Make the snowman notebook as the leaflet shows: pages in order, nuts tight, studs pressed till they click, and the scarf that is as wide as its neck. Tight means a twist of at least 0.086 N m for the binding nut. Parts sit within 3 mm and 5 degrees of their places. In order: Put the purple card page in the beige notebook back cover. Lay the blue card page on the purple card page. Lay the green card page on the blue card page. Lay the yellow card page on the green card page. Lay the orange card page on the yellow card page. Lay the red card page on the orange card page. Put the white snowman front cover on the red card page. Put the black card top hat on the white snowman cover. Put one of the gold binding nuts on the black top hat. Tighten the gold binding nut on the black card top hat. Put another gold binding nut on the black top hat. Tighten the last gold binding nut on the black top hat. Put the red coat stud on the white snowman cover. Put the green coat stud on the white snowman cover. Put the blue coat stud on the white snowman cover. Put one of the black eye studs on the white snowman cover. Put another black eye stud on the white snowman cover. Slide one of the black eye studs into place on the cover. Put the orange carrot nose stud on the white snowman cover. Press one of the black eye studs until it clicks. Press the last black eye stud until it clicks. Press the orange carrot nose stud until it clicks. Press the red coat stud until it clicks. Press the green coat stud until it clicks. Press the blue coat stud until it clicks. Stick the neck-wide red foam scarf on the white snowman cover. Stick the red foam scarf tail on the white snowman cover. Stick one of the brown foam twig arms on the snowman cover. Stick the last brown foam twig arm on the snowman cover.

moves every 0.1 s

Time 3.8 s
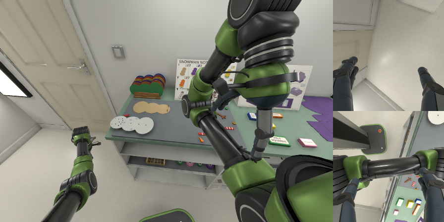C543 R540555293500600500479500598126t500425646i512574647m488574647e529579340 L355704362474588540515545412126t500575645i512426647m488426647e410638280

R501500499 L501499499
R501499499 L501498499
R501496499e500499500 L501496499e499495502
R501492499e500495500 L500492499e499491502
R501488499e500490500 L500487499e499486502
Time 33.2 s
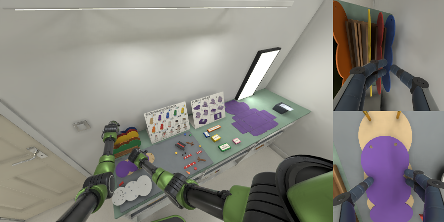C543 R442733349500600500542500409068t500459645i512542646m488545647e512649280 L396700398493594534458466584007t500512646i512489647m488488647e428643281

R503496498500500500500
R505487498
R508477499501501500500
R514471502501502501500
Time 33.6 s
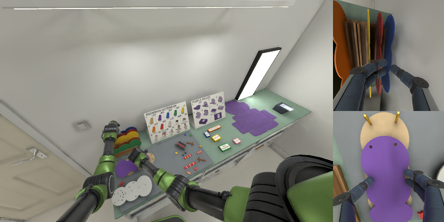C543 R444729348500600500541500409068t500459645i512542647m488545647e515650278 L396700398493594534458466584007t500512646i512489647m488488647e429643280

R520474504
R525483507
R525493508500501500500
R520500508
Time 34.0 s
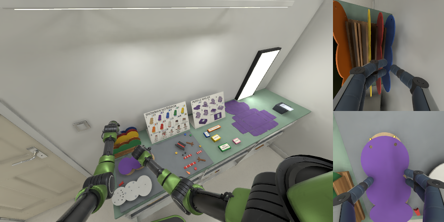C543 R450724350500600500540501408068t500459645i512542647m488545647e520653276 L396700398493594534458466584007t500512646i512489647m488488647e428643281

R514503505
hold
hold
R502500499
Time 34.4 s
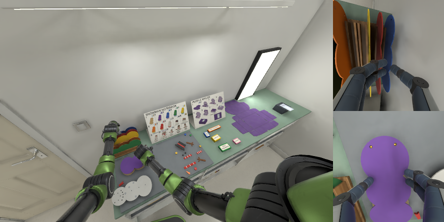C543 R453725351500600500539500408068t500459645i512542647m488545647e522654276 L396700398493594534458466584007t500512646i512489647m488488647e428643280

hold
hold
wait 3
R500499500
hold
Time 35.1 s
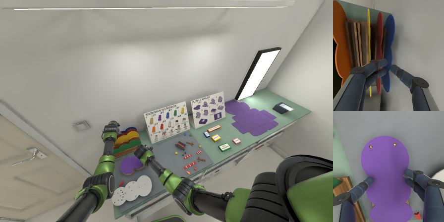C543 R453725351500600500540500408068t500459645i512542647m488545647e522654276 L396700398493594534458466584007t500512646i512489647m488488647e428643280

R500500500
R501501500
R501502500
R501503499
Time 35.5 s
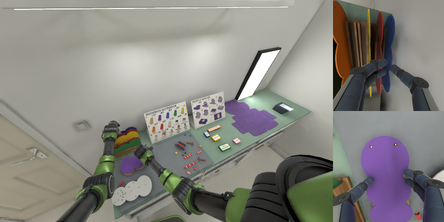C543 R453726352500600500540500408068t500459645i512542647m488545647e521653276 L396700398493594534458466584007t500512646i512489647m488488647e428643280

R501502499
hold
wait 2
R501501499
R501504499
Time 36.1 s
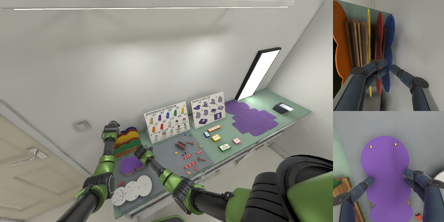C543 R453727352500600500540500408068t500459645i512542647m488545647e521653276 L396700398493594534458466584007t500512646i512489647m488488647e428643280

R501506499
R501506499
hold
R501502499
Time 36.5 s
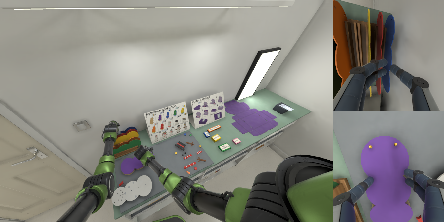C543 R453729352500600500539500408068t500459645i512542647m488545647e521653276 L396700398493594534458466584007t500512646i512489647m488488647e428643280

hold
R501500499
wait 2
R501501499 L504499502501500501500
R501503499 L507499507503500502500
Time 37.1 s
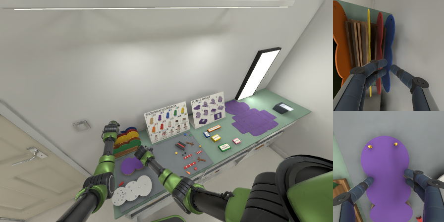C543 R453729352500600500539500408068t500459645i512542647m488545647e521653277 L396700398493594534458466584007t500512646i512489647m488488647e428643281

R501506499 L512500515506500503500
R502508499 L517501521509499504500
R502509499 L519503525510499505500
R502507499m500486499 L519505524510499505500
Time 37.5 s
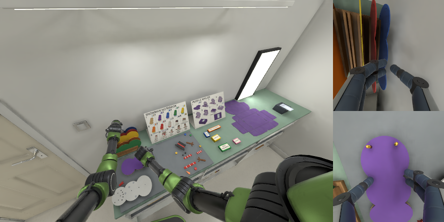C543 R453732352500600500540500408068t500459645i512542647m488545647e520653277 L400701404489591541459458581007t500512646i512489647m488488647e430641283

R501504499t500509499i500492499m500490499 L514507519508500504500
R501502499t500499500i500500501m500497500 L510509511
Rt500493500i500505500m500503500 L505508505
Rt500492500i500506500m500504500 L502506501
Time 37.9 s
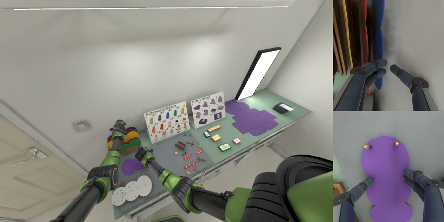C543 R453733351500600500540500408069t500457645i512542647m488545647e520653277 L403704410486587547460452578006t500512646i512489647m488489646e431637288

R500497499i500507500 L499503498
R501493499t500497500i500504500 L496501497
R501484500i500501500 L491501494
R504475501500501500500 L486500492
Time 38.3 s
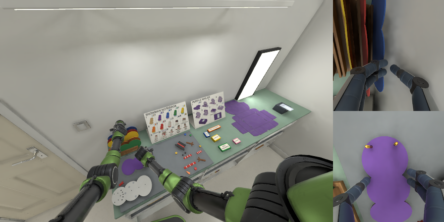C543 R453731352500600500539500408080t500451645i512548647m488548647e520653277 L402704410486587547460451578005t500512646i512490646m488490646e431637288

R513469505500503500500 L482500490m500498501
R525467510500505500500 L479499489i500497501
R541471519500509500500 L479499488i500496501
R554477525500512500500 L478500488t500501499
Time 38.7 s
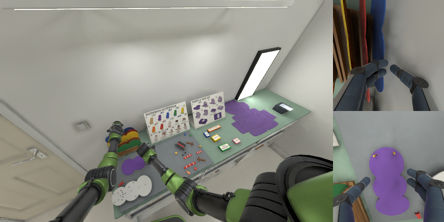C543 R459722355500600501535501406080t500451645i512548647m488548647e525655275 L396704407486587547460451578005t500512646i512491646m488489647e429639286

R562483529500514500500 L479500489
R562487528500514500500 L481500490500500500500i500495502
R551490524500511499500 L484499492
R537492517500508499500 L488499493t500502501i500495502
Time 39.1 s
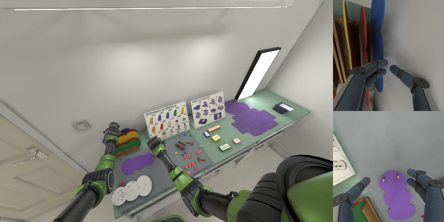C543 R477717364499600500521501402080t500451645i512548647m488548647e531657275 L390704405486587548460451578006t500512645i512490646m488488647e426640284

R522495510 L491496495i500495502
L493494495498500499500m500500499
R504499501 L489493490495500497500i500495502
L485493485491501496500
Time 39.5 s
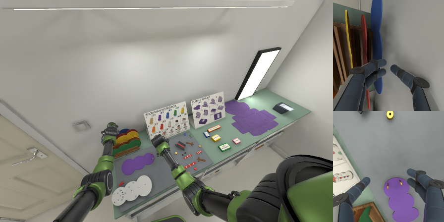C543 R482716366500600500518500402080t500451645i512548647m488548647e533657275 L388703403487588546460453578008t500513645i512486647m488488646e426641282

L484495482490501495500
L487497483490501495500i500502499
L492498487t500499500i500503499m500500501
L496498493496501498500
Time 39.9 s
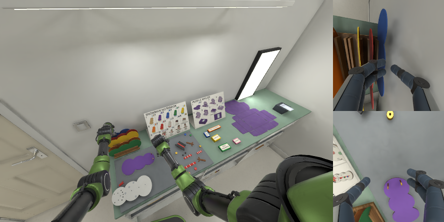C543 R483716366500600500518500402080t500451645i512548647m488548647e533657275 L384703398492592537458463583009t500513646i512486647m488488646e423641281

Li500502499
hold
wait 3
L501499498
L502501499t500501500
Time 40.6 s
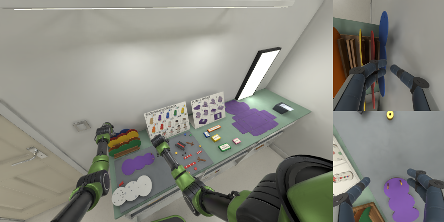C543 R483716366500600500518500402080t500451645i512548647m488548647e533657275 L383703397492593536459464584007t500513646i512488646m488488647e423641282

L503505500499500500500
L504510501498500499500
L504515502
L504517501498500499500
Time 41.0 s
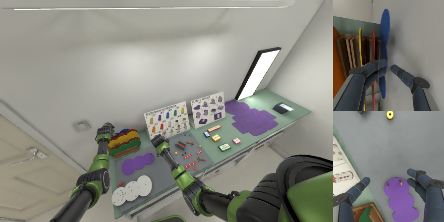C543 R482716366500600500518500402080t500451645i512548647m488548647e533657275 L384706398493594535458466584008t500513646i512488646m488488647e422639283

L503514501
L502509500
hold
L501501498i500499500
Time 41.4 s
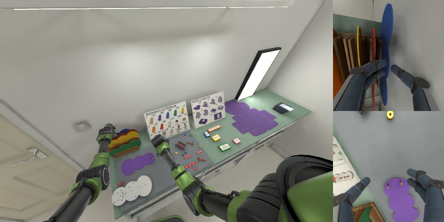C543 R483716366500600500518500402080t500451645i512548647m488548647e533657275 L384709398494594533458467585008t500514646i512489646m488488647e422637286

hold
Lt500495500i500503501m500506500
hold
Lt500495500i500503501m500506500
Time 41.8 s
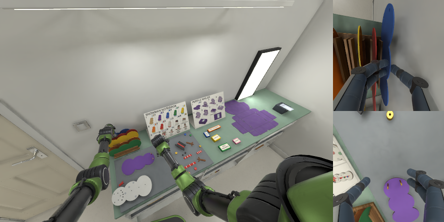C543 R482716366500600500518500402080t500451645i512548647m488548647e533657275 L384710398494594533458467585002t500511646i512492646m488492647e422637286

Lt500499499i500499500m500502499
Lt500490495i500506497m500508496
Lt500481490i500513494m500514493
Lt500476486i500517491m500519490
Lt500479488i500515492m500517491
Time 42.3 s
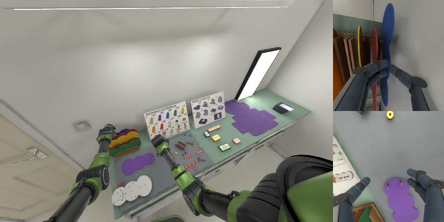C543 R482716366500600500518500402080t500451645i512548647m488548647e533657275 L384710398494594533458467585000t500508645i512494645m488494646e422637286

Lt500479488i500516492m500518491
Lt500484492i500511495m500513494
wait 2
L500494499
L501487498
L502474497
L503462494
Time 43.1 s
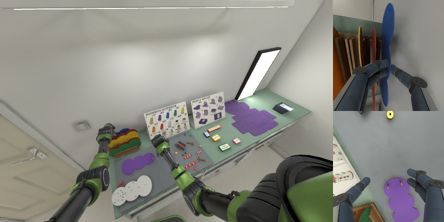C543 R483716366500600500518500402080t500451645i512548647m488548647e533657275 L384707398494594533458467585000t500508645i512494645m488494646e422638284

L505449491
L506439488t500482490i500513494m500515493
L509432483499499500500t500480489i500515493m500517492
L513429477496498498500t500479488i500518491m500519490
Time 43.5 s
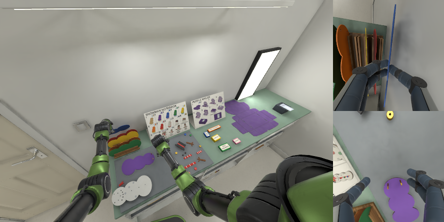C543 R483716366500600500518500402080t500451645i512548647m488548647e533657275 L386690395493594534458467585000t500507644i512493646m488493646e424643279

L520437467488494494500t500480489
L528449457480489490500
L534464449473481485500
L538475443469474481500
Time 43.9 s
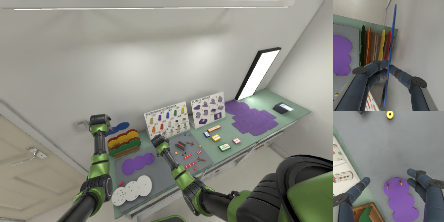C543 R483716366500600500518500402080t500451645i512548647m488548647e533657275 L393673384499598518448484584000t500507644i512494646m488494646e426644278

L540483440469469477500
L540487440472465475500
L538490441480462473500
L537492443488459472500
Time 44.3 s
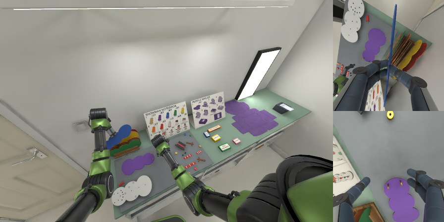C543 R482716366500600500518500402080t500451645i512548647m488548647e533657275 L405669365523597494424522561000t500507644i512494646m488494646e427643280

L535496446496458471500
L533500450501457471500
L530504456504457471500
L527507461505456471500
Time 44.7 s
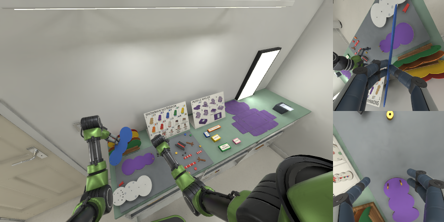C543 R483716366500600500518500402080t500451645i512548647m488548647e533657275 L416668350551586510415547523000t500507644i512494646m488494646e428651267

L525512466504455471500
L524516471503455471500
L522520476501454474500
L521524480500453476500t500483491i500517491m500518491
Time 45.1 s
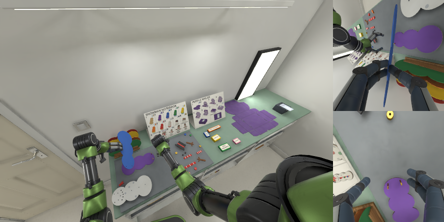C543 R482716366500600500518500402080t500451645i512548647m488548647e533657276 L424672342562567541431571488000t500507644i512494646m488494646e433659248

L519528484497452480500t500488494i500513493m500514493
L518533488495451483500
L516538492495450487500
L515544495496449490500i500513494
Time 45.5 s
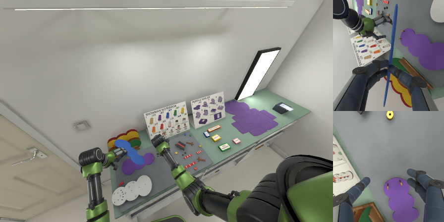C543 R482716366500600500518500402080t500451645i512548647m488548647e533657276 L429682339545558568461581456000t500507644i512494645m488494646e440662232

L514549498498449494500
L514554499500450496500t500485493i500515493m500516492
L513556500501452498500t500483491i500517491m500518491
L511555501502455499500t500481490i500519490m500519490
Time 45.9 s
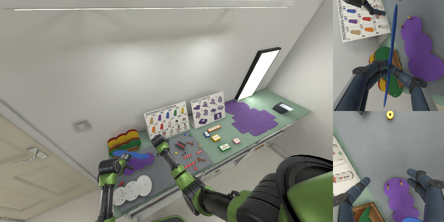C543 R482716366500600500518500402080t500451645i512548647m488548647e532657276 L433698339507558581494581442000t500507644i512494646m488494646e443662220

L509546501502464499500
L506535501502473500500
L504521500501484500500
hold
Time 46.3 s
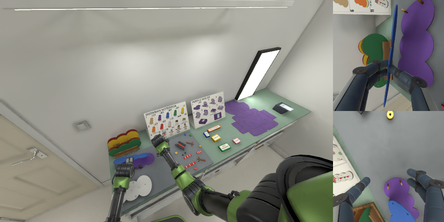C543 R482716366500600500518500402080t500451645i512548647m488548647e532657276 L434711340480557580513582445000t500507644i512494646m488494646e442662218

Lt500486493i500515492m500515492
Lt500488495i500513493m500514493
hold
hold
L500503499
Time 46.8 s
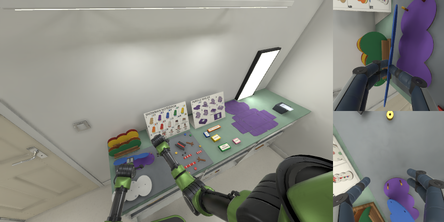C543 R482716366500600500518500402080t500451645i512548647m488548647e532657276 L434712340478557579515582445000t500508644i512494646m488494646e442662219

L500508499500500499500
L500516497
L501522495
L502527490
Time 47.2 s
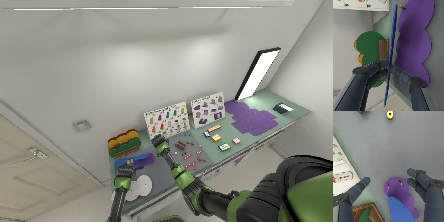C543 R482716366500600500518500402080t500451645i512548647m488548647e532657276 L434716339478557579516582445000t500508644i512494646m488494646e442662219

L503530487
L504531485
L504530486
L503526489
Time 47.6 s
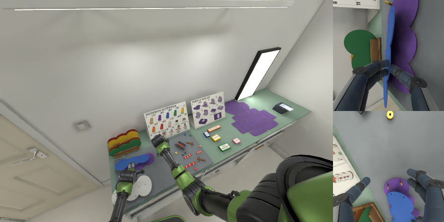C543 R482716366500600500518500402080t500451645i512548647m488548647e532657276 L435725336478557579515582445000t500508645i512494645m488494646e442662217

L502519492t500489495i500510495m500510495
L502511495t500496499i500503499m500503499
L501505497t500500499i500499500m500499500
Lt500501499i500498500m500498500
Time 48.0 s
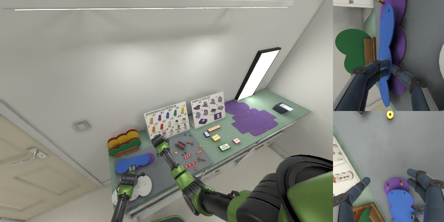C543 R482716366500600500518500402080t500451645i512548647m488548647e532657276 L436730334478557579515582445000t500511646i512494645m488493646e442662216

Lt500502499i500497500m500497500
Lt500503499i500496500m500496500
Lt500504500i500494501m500493500
hold
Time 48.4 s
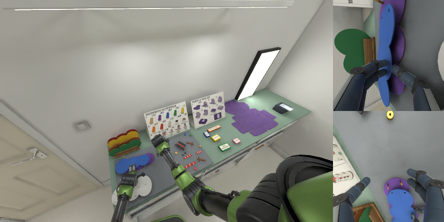C543 R482716366500600500518500402080t500451645i512548647m488548647e532657276 L436730334478557579516582445007t500514645i512489646m488489646e442662216

L501499499499500500500
L501499498496500499500
L502499495493500498500
L503497489488500496500i500499500
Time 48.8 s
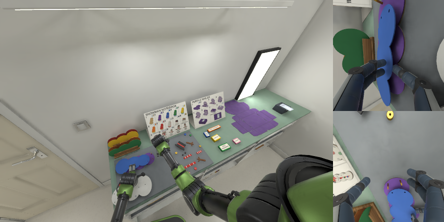C543 R482716366500600500518500402080t500451645i512548647m488548647e532657276 L436730334479560577516580443013t500516645i512487646m488485646e442662217

L505493482484501495500
L505483479484505496500
R500499499 L503471480486511498500t500497500i500502500m500503500
R496500497500499500500 L498456491488523500500t500496499i500503499m500503499
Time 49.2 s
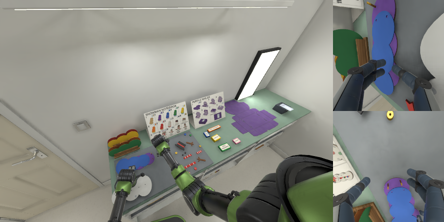C543 R482716366500600500518500402080t500451645i512548647m488548647e532657276 L437727328484572568517569430012t500515645i512486646m488486646e442662217

R490502494500498500500 L491445503489534501500t500498500i500502500m500502500
R479505489500495500500 L486439515490543504500t500495498i500503499m500503499
R468508484500492500500 L482439522491549506500t500490495i500508497m500508497
R459510480499490500500 L481445526492553510500t500499500i500500501m500500501
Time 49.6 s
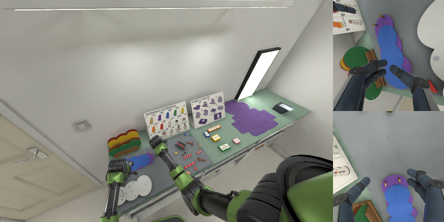C543 R477717364500600500522500402080t500451645i512548647m488548647e531656276 L434710331508579561485561423002t500509643i512490645m488490645e442662225

R455512477499488500500 L481452528491556512500t500497499i500502499m500502499
R453511477499488501500 L481463529490557515500t500505503i500497502m500497502
R456511478500489501500 L481473529488557517500t500504502i500497501
R464509482500491501500 L482483529487557519500
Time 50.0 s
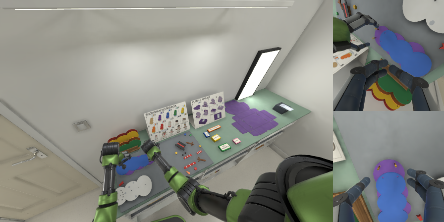C543 R463721357500600499534499406080t500451645i512548647m488548647e526655276 L429697339528587541434549442003t500510644i512490646m488490646e439660243

R474506486500493500500 L483490530487558519500
L484495530488558520500t500501501
R494501495 L484499530491559520500
L484504528497559520500
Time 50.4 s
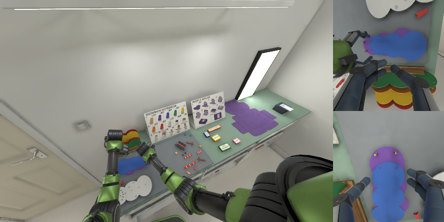C543 R457723354501600499539499408080t500451645i512548647m488548647e523654276 L424696348526596511404527489007t500513645i512488646m488489646e438656260

L484507528502559519500
L484509527507559517500
L484508527510559516500
L484507526512558514500
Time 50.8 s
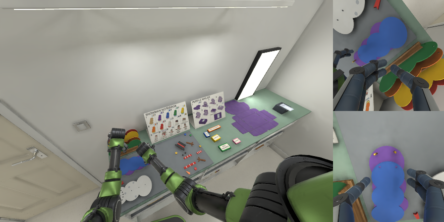C543 R456723354500600499539499408080t500451645i512548647m488548647e523654276 L418698357512599502414509550007t500513646i512488646m488489646e437655262

L485504525514555512500
L488501520513544508500
L491499514511532505500
L495499508507519503500
